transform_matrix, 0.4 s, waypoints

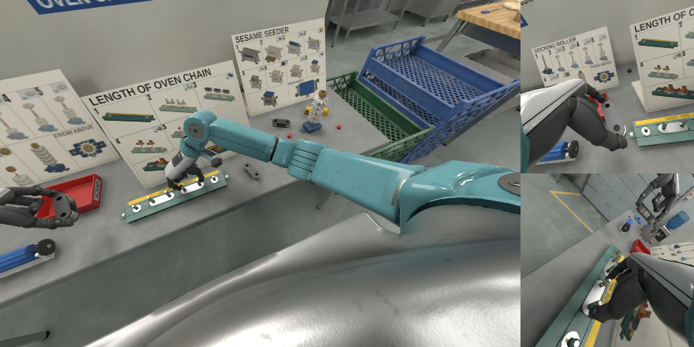R 470 79 40, 0 0 -100, -3 100 0, 41, tips 15 6 124, 15 80 125, 6 45 62. L 440 333 162, 14 -41 -90, -95 -31 0, 50, tips 15 -2 125, 15 -90 126, 6 -45 63. Base. Camera 128 -27 539, 49 -21 -85, -40 -92 0
right matrix: -1.000 -0.026 -0.001 0.470 -0.026 1.000 0.004 0.079 0.001 0.004 -1.000 0.040; gripper: 0.041; thumb: 0.015 0.006 0.124; index: 0.015 0.080 0.125; middle: 0.006 0.045 0.062
left matrix: 0.283 -0.949 0.138 0.440 -0.855 -0.314 -0.412 0.333 0.435 -0.001 -0.901 0.162; gripper: 0.050; thumb: 0.015 -0.002 0.125; index: 0.015 -0.090 0.126; middle: 0.006 -0.045 0.063
base: 0.000 0.000 0.000

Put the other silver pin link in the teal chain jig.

right matrix: -1.000 -0.026 -0.001 0.469 -0.026 1.000 0.005 0.079 0.001 0.005 -1.000 0.055; gripper: 0.051; thumb: 0.015 0.000 0.124; index: 0.015 0.090 0.125; middle: 0.006 0.044 0.067
left matrix: 0.016 -1.000 0.011 0.446 -0.900 -0.020 -0.435 0.312 0.435 -0.003 -0.900 0.155; gripper: 0.035; thumb: 0.016 -0.018 0.125; index: 0.016 -0.075 0.126
